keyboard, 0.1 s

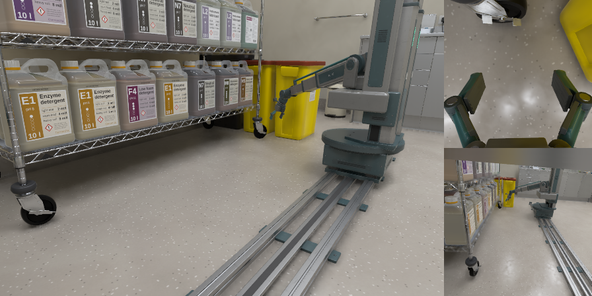R 444 452 2389, -21 90 39, 89 0 46, 88. Base. Camera 655, 0 28 96, 100 -1 0

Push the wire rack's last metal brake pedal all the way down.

> d1 r1 s2 z8
